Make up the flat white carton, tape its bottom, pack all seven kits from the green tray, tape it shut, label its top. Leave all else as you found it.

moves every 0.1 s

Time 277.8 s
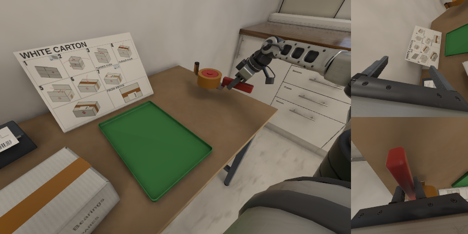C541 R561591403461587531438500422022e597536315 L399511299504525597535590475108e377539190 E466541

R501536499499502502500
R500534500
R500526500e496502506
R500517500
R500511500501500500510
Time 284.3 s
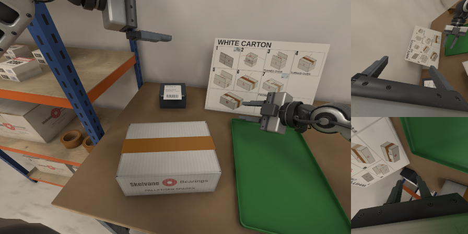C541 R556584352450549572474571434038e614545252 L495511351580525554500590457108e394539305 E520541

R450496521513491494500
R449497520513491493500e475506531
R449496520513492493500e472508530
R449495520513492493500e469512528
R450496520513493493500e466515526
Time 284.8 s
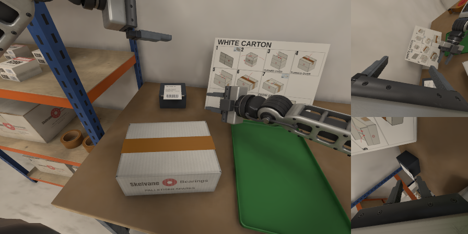C541 R525581365442537573497588452038e600549268 L495511351581525554501590457108e394539305 E520541

R452496520513494493500e465514523
R456497518512494494500
R472498511508496496500
R489500505504499498500
R499500502
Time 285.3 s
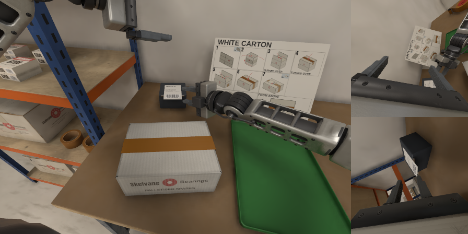C541 R506580372439530573509595469038e586554277 L495511351581525554501590457108e394539305 E520541

R500500500500500500500
hold
hold
R496507506498499500500
R491515511496499500500
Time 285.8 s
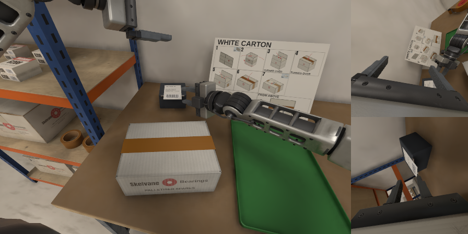C541 R505581373438531573509594468038e584552279 L495511351581525554500590457108e394539305 E520541

R489518514496499501500
R491516514497499500500e468461518
R493511516
R490512514
R489509514
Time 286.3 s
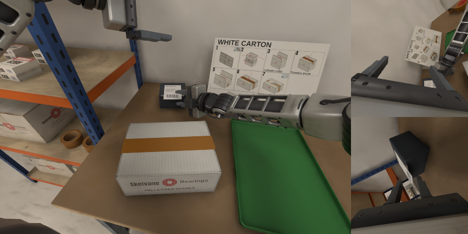C541 R500589381437533570509593464038e568538287 L495511351580525554501590457108e394539305 E520541

R491505510
R495502505
hold
hold
R500500500500500500482
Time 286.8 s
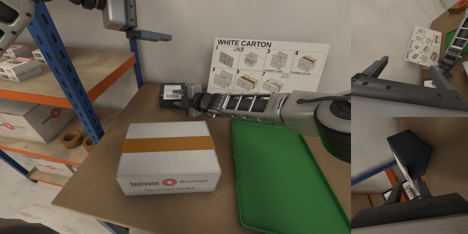C541 R498590384437534570509593464038e561538288 L495511351581525554501590457108e394539305 E520541

hold
hold
hold
R500500500500500500480
hold
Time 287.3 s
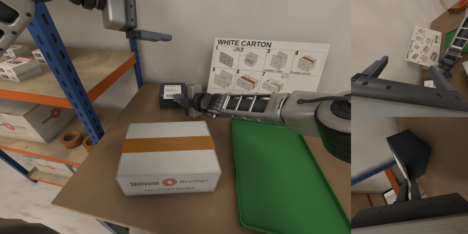C541 R498589384437533570509593465002e562538288 L495511351581525554500590457108e394539306 E520541

hold
hold
R500507500
hold
R500505496
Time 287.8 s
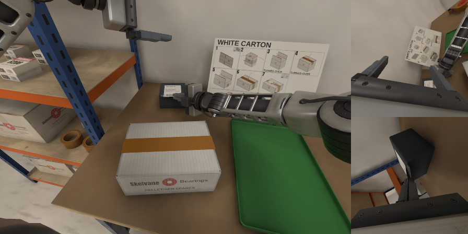C541 R498589384437532571508593465001e562539288 L495511351581525554500590457108e394539306 E520541

R500500489498501499500
R499493482
R499484479498499499500
R500475486
R500469492
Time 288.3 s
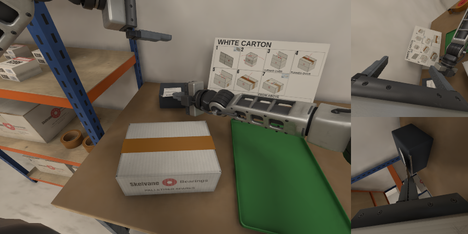C541 R498582377438534571508593463000e575545284 L495511351581525554501590457108e394539305 E520541

R500465495
R500463496
R500470497
R499485498
R500497500501500500500
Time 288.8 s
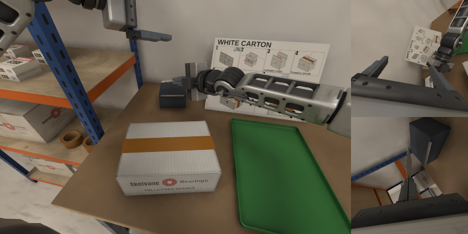C541 R498567375438534570509593463000e580539283 L495511351581525554501590457108e394539305 E520541

hold
R500501500500500500500
R500500499499498499500e499495501
R499498497498495498500
R499495497498494497500e499489501
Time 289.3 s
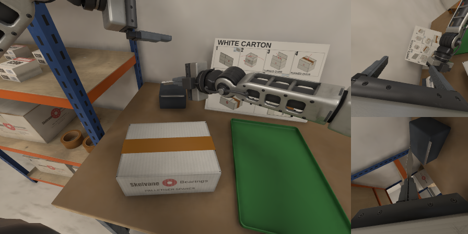C541 R497567375436535568511592463000e579537283 L495512351581525554501590457108e393539305 E520541

R499494497497493497500e498499502
R498493495497491497500e500510499
R498491489496487496500
R498489483495485495500
R497489479495483495500
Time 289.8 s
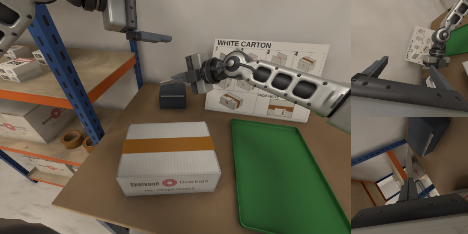C541 R497563371428543554523589460000e579540283 L495512351581525554500590457108e393539305 E520541

R496489476496483495500
R497490473496483495500
R497490471496482495500
R498491470496482496500
R498493469496482497500
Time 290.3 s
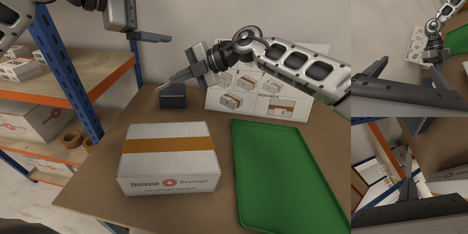C541 R495557355419554522546582465000e579537283 L495512351581525554501590457108e393539305 E520541

R499495468496483497500
R498496468496483497500
R499497468496482497500
R499498468496482497500
R500500468496482498500
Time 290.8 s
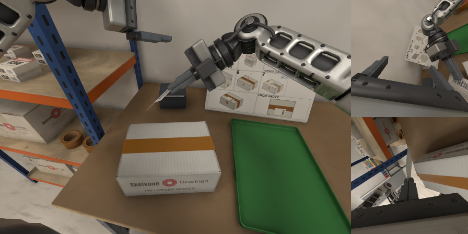C541 R494555338420559491559577477000e578536284 L495512351581525554501590457108e393539305 E520541

R500501469497482499500
R501503470497482499500
R501503471496482499500
R501504472496482499500
R501505473497482500500
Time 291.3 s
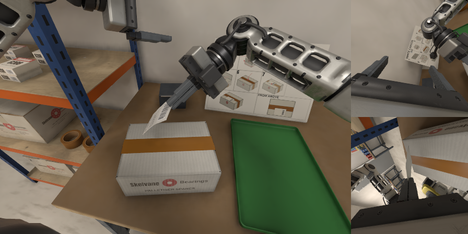C541 R495556323428559465565575492000e575537285 L495512351581525554500590457108e393539305 E520541

R502506475496482500500
R503506477496482500500
R503506479496483501500
R502505483497485501500
R501503490498491501500
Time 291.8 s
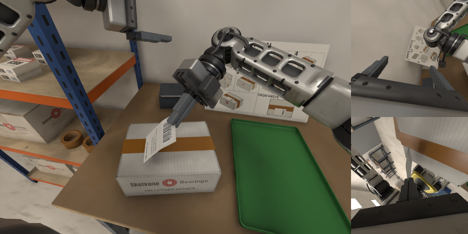C541 R496559309444555438564576510000e569540286 L495512351581525554500590457108e393539305 E520541

R500501496499496500500
hold
hold
R503513500500501500500
R507525500
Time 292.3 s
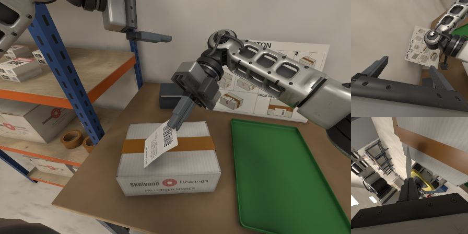C541 R496561308446554435564576511000e569541286 L495512351581525554501590457108e394539305 E520541

R513528500
R516525500
R515525501
R511525501
R507522500
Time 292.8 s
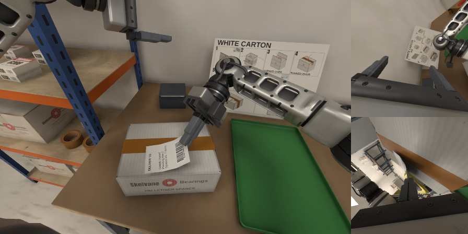C541 R503576308446554436564576511000e573548284 L495512351581525554500590457108e393539305 E520541

R504518500500500500510
R502510500500500500507
R500502500
R500498500500500500505
R501497500
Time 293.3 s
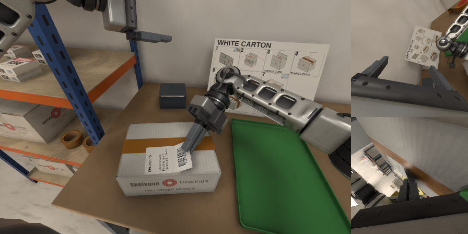C541 R505581308446554436564576511004e574551283 L495512351581525554501590457108e393539305 E520541

R508496501
R515495501
R518495501
R516495500
R510497500
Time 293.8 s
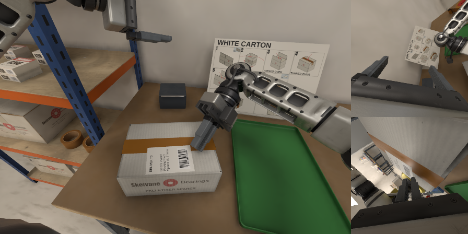C541 R511578309446554436563577511010e578549282 L495512351581525554501590457108e393539305 E520541

hold
hold
hold
R496499497507498503503
R492497495514495506496
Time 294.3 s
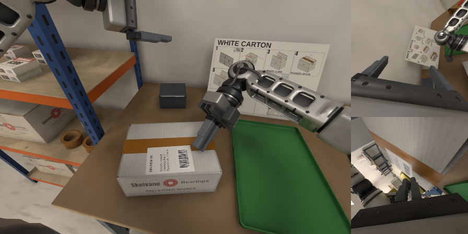C541 R511577308446557438561577518010e579549281 L495512351581525554501590457108e393539305 E520541

R490496494517495508500
R488497495516495508490
R485504495514496507500
R483510496511497506500
R487515497506498504500
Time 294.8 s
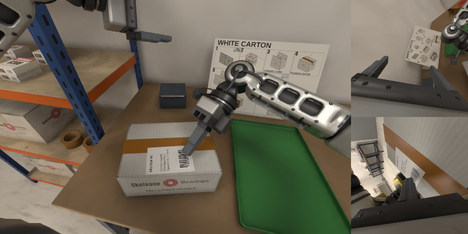C541 R504579305443564449549577542000e583551280 L495512351581525554501590457108e393539305 E520541

R492516499502499501500
R493505499503500496500
R490493499506500492500
R480494499507500492500
R475500499505500495500
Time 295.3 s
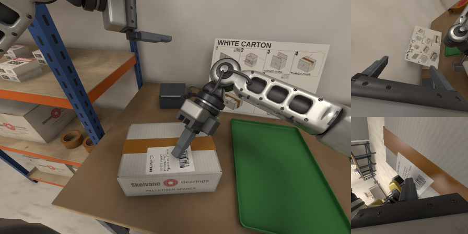C541 R496580305449573455555568549000e579549282 L495512351581525554501590457108e394539305 E520541

R481507499
R491509500
R494501500
R489493499
R479494499501500498500
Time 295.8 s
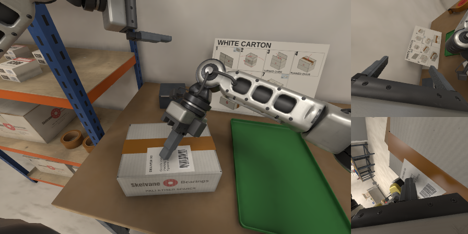C541 R490581304450574455556567549000e574548284 L495512351581525554501590457108e394539305 E520541

R476499499503501497500
R483506499
R493508499
R499499500500500500500
R501488500
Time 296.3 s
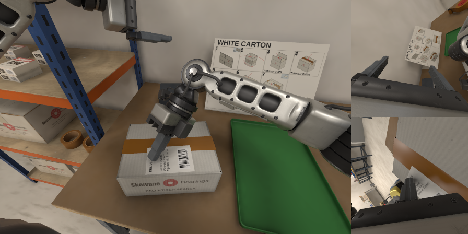C541 R484582304452577458558564550000e568547286 L495512351581525554500590457108e393539305 E520541

R501488500
hold
hold
hold
R507480491
R514461482500500500523
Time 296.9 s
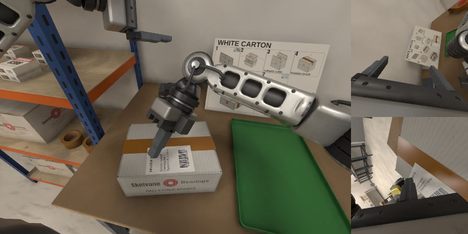C541 R485576303452576457558564550000e571544285 L495512351581525554501590457108e394539305 E520541

R517456479
R517461480500499500540
R516464481500499500540
R515467481499500500540
R514470482499500500540
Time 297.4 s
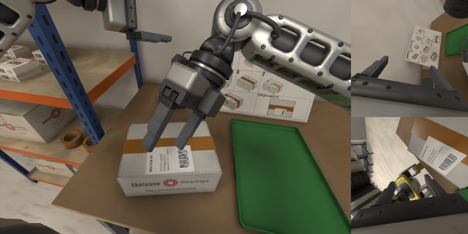C541 R494554292452577458558564551080e581535283 L495512351581525554501590457108e393539305 E520541

R512473484500500500530
R508482490
R504492495
hold
hold
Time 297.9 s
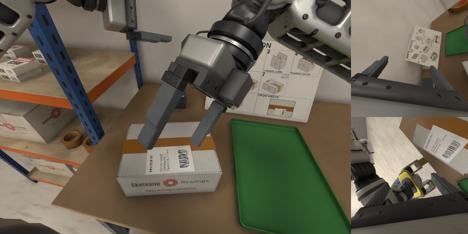C541 R498546287452577458558564551110e584531281 L495512351581525554501590457108e393539305 E520541

hold
hold
hold
hold
hold
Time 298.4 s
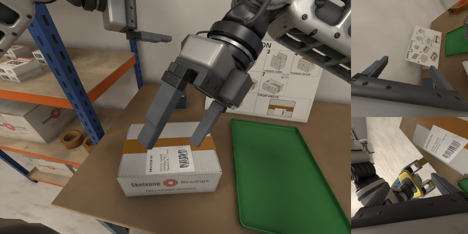C541 R498546287452577458558564551110e584531281 L495512351581525554501590457108e393539305 E520541

hold
hold
hold
hold
hold
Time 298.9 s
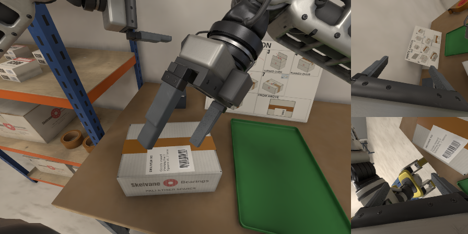C541 R498546287452577458558564551110e584531281 L495512351581525554501590457108e393539305 E520541

done
